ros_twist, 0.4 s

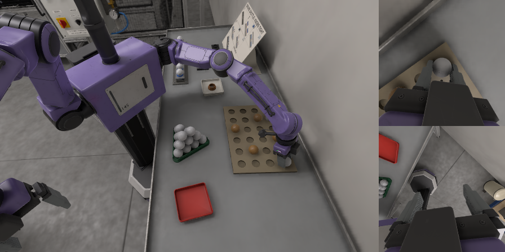R 407 -421 1224, 0 0 -100, 0 -100 0, 94. L 741 244 911, 32 0 -95, -6 -100 -2, 41. Base. Camera 704 -244 1623, -44 41 -80, 74 67 -7

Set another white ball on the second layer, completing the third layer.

right_twist: {linear: {x: 0.000, y: 0.000, z: 0.000}, angular: {x: 0.00, y: 0.00, z: 0.00}}
right_gripper: {position: 0.094}
left_twist: {linear: {x: -0.055, y: -0.024, z: 0.140}, angular: {x: 0.01, y: 0.08, z: -0.06}}
left_gripper: {position: 0.031}
cmd_vel: {linear: {x: 0.000, y: 0.000}, angular: {z: 0.000}}
